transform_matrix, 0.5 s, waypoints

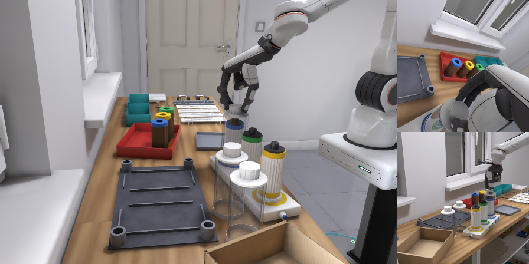R 525 -114 227, 1 1 -100, 50 -87 0, 34, tips 22 38 176, 34 93 178, 9 93 178, -15 60 80, -31 59 72. Base. Camera 1005 759 484, -35 -87 -33, -93 37 3
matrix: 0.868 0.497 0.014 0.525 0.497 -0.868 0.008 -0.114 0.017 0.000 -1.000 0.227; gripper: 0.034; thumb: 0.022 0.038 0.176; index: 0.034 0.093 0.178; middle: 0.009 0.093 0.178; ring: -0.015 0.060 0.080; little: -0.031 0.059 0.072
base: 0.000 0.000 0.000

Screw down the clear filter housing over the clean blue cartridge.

matrix: 0.911 -0.412 0.000 0.525 -0.412 -0.911 -0.001 -0.115 0.000 0.001 -1.000 0.226; gripper: 0.019; thumb: 0.024 0.074 0.164; index: 0.032 0.077 0.173; middle: 0.008 0.076 0.171; ring: -0.014 0.061 0.079; little: -0.030 0.059 0.073
